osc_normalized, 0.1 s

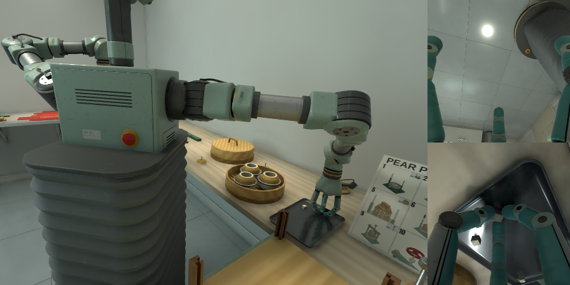R 198 -678 20, 0 0 -100, -94 35 0, 12, tips 0 -14 146, 12 7 147, -12 7 146. L 376 298 351, 0 0 -100, 0 -100 0, 142, tips 0 82 147, 71 -41 147, -71 -41 147. Base. Camera -533 -336 490, 94 12 -30, 14 -99 5

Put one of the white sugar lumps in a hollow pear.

[0.006, 0.006, 0.098, 0.000, 0.000, 0.000, 1.00, 0.000, 0.000, 0.000, 0.000, 0.000, 0.000, 0.000, 0.000, 0.000, 0.000, 0.000, 0.000, 0.000, 0.000, 0.000, -1.00, 0.000, 0.000, 0.000, 0.000, 0.000, 0.000, 0.000, 0.000, 0.000, 0.000, 0.000, 0.000]
